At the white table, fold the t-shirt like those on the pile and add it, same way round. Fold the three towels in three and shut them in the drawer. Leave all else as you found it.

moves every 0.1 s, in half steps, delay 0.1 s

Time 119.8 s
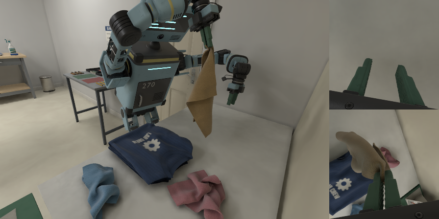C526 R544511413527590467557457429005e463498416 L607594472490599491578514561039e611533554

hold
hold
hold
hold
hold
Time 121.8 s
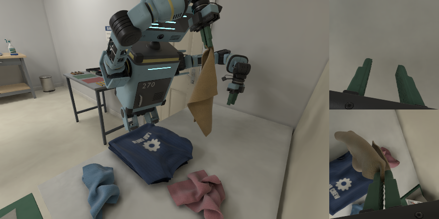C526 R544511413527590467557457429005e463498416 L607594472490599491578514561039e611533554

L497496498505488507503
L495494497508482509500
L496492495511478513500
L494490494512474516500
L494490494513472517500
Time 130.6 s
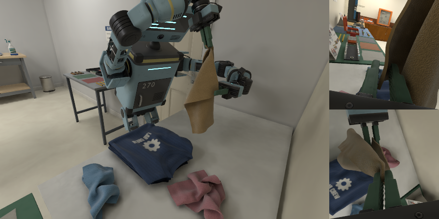C526 R544511413527590467557457429005e463498416 L553553406416500446446500584010e603548513

hold
hold
hold
hold
hold
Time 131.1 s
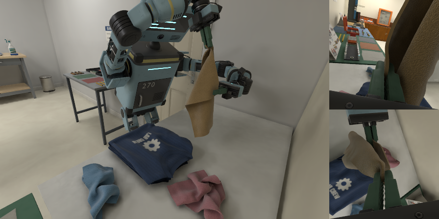C526 R544511413527590467557457429005e463498416 L553553406416500446446500584003e603548513

hold
hold
hold
hold
hold
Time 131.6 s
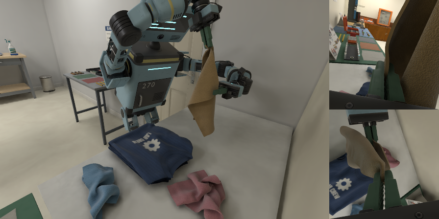C526 R544511413527590467557457429005e463498416 L553553406416500446446500584003e603548513

hold
hold
hold
hold
hold
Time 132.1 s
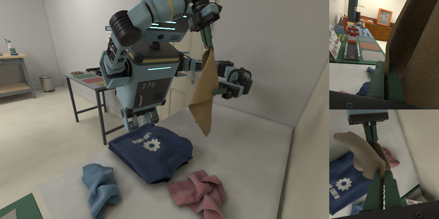C526 R544511413527590467557457429005e463498416 L553553406416500446446500584003e603548513

hold
hold
hold
hold
hold
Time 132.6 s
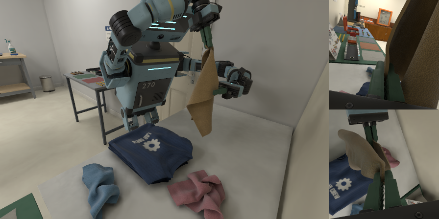C526 R544511413527590467557457429005e463498416 L553553406416500446446500584003e603548513

hold
hold
hold
hold
hold
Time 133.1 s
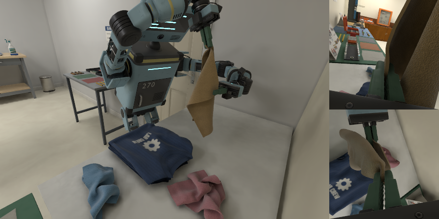C526 R544511413527590467557457429005e463498416 L553553406416500446446500584003e603548513

hold
hold
hold
hold
hold
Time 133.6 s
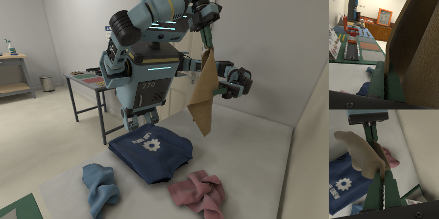C526 R544511413527590467557457429005e463498416 L553553406416500446446500584003e603548513

hold
hold
hold
hold
hold
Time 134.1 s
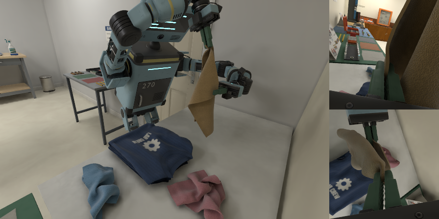C526 R544511413527590467557457429005e463498416 L553553406416500446446500584003e603548513

hold
hold
L501500503
R498500503497494501500 L506500510503500495500
R497502505496488503500 L510502519505498491500
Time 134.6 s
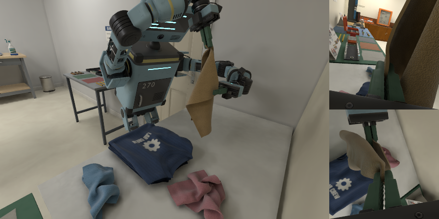C526 R544512413527590467557457430005e463498416 L554553406416501446446500584003e603548513

R497504510494482503500 L515502531507494488500
R496506511493476505500 L518502542512494484500
R494506515491472504500 L520500546513494482500e514444552
R494508515490470506500 L521500548514494480500e512446553
R495510513490470506500 L520498550514492480500e509448553
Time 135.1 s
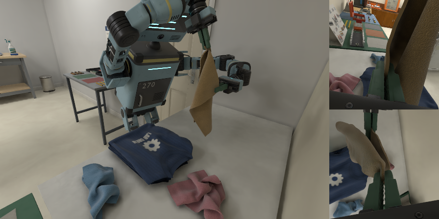C526 R543513417531589466572455446005e461499414 L558553416420517442441501581003e607539523

R497512514490470506500 L523498549512492479500
R497512514490468506500 L523496549512494479500
R496512516490468506500 L520494550515494478500
R498514515492470507500 L518494549515492478500
R498514515490470506500 L518492549514492480500
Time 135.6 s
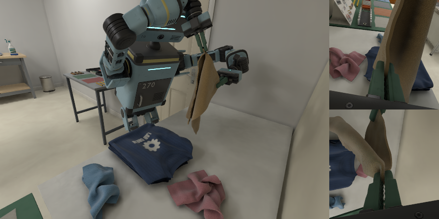C526 R542516420535588467586456474005e459501411 L564552430430539440436503577003e608526538

R500516516490470506500 L518492549514492480500
R500518516490470506500 L516492548514492480500
R500520516490468506500 L516490546514494480500e488466542
R500520516490468506500 L516488546515494478500e490476538
R502520517490470506500 L516488546515492478500e490480538
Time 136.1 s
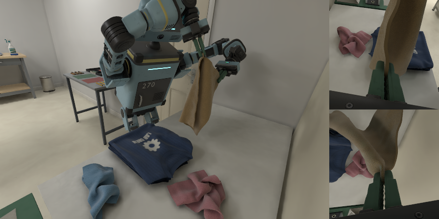C526 R542521425539587470591460504005e458504409 L568550443443558442432506573003e605515551

R504522518490470506500 L515490547514492480500e491486536
R504520521490470506500 L513486546514492480500e492488535
R504522518490470506500 L512486544514492480500e492490530
R505524519490470506500 L510486543514494480500e492492526
R507524520492470507500 L510484543514494480500e494496522
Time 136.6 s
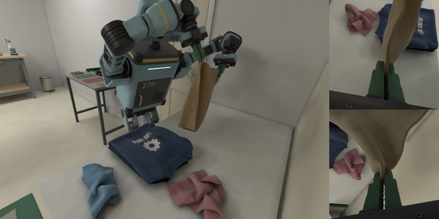C526 R543527430543586473588467533005e458507407 L572547455460574446428511569003e603511561

R508524523490468506500 L509484542515492478500e495496518
R507524525490468506500 L509484542514492480500e494496515
R508526523490470506500 L507484541514492480500e496496511
R510524524490470506500 L506482538514494480500e498496508
R510524524491472504500 L505484535514494480500e498496503
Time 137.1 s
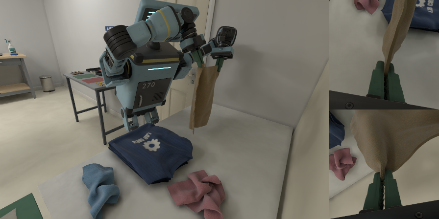C526 R545534436545587478577476560005e461510406 L574542467479586454426517565003e602510566

R511526522493474505500 L505488532513494482500e498498499
R508518518494478503500 L504486525509494484500e499498502
R506512515494484503500 L503490520506496490500e498496499
R502508508 Le498498499
R501502503500496500500 L501498503501500498500
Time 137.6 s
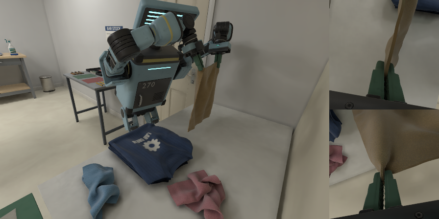C526 R547539441546587481564483575005e463513406 L575539474493592461425521563003e601510566

L500500500
R500498500
hold
hold
hold
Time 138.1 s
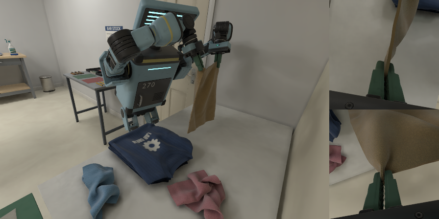C526 R547539441546587482563482575005e464513406 L575539474493592461426521563003e601509566

hold
hold
hold
hold
hold
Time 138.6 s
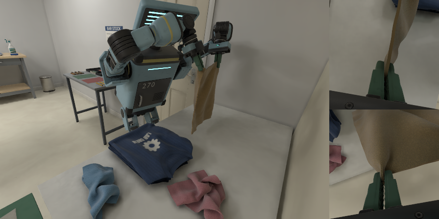C526 R547539441546587482563482575005e464513406 L575539474493592461426521563003e601510566

hold
hold
hold
hold
hold
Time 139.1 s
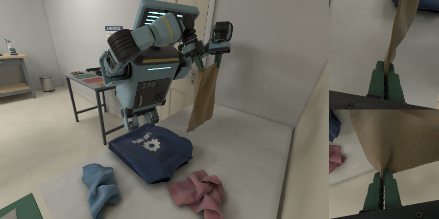C526 R547539441546587482563482575005e464513406 L575539474493592461426521563003e601510566

hold
hold
hold
hold
hold
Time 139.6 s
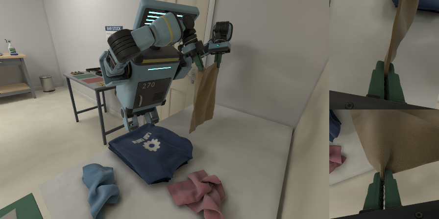C526 R547539441546587482563482575005e464513406 L575539474493592461426521563003e601510566

hold
hold
hold
hold
hold
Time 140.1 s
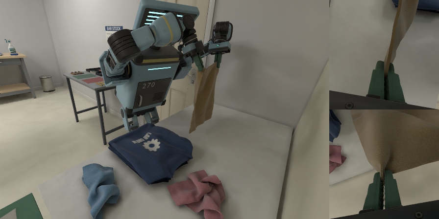C526 R547539441546587482563482575005e464513406 L575539474493592461426521563003e601510566

hold
hold
hold
hold
hold
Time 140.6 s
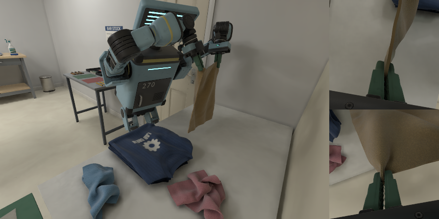C526 R547539441546587482563482575005e464513406 L575539474493592461426521563003e601510566

hold
hold
hold
hold
hold
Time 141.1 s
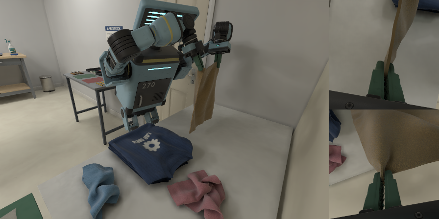C526 R547539441546587482563482575005e464513406 L575539474493592461426521563003e601510566

hold
hold
hold
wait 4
L500502500
R501504498 L500512500503500502500
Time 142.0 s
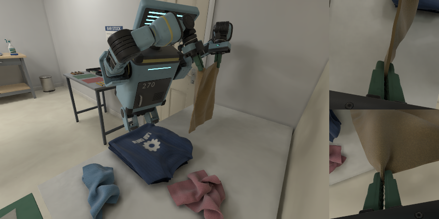C526 R547539441546587482563482575005e464513406 L575539474493592461426521563003e601510566

R499510497499500502500 L500524500504498505500e510516494
R500518496 L503536499505498507500e517530491
R503524495 L504546500505500507500e518536492
R506534494 L505552498507500508500e519540490
R507542492 L507552495505500507500e518540489
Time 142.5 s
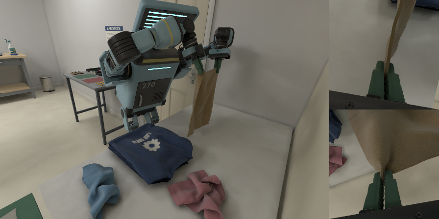C526 R548543440545587481564483575005e464515405 L576548474488593465424514564003e604515565

R510552490 L512554491506500506500e516538484
R515550486 L516548488506500506500
R524540477 L525538480505500507500
R535530471 L535530471505498507500
R538524469 L538526469504498505500
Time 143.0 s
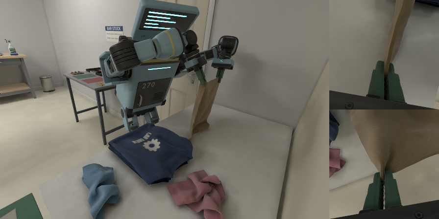C526 R552555436545587481564483575005e465522403 L581560470482594470424506565003e608523561

R539524467 L539524467503500504500
R537526466 L538526469503500504500
R537528468500500500500 L536530470504500505500
R536530470 L535532471
R537530470502500501500 L535532471502500501500e501504473
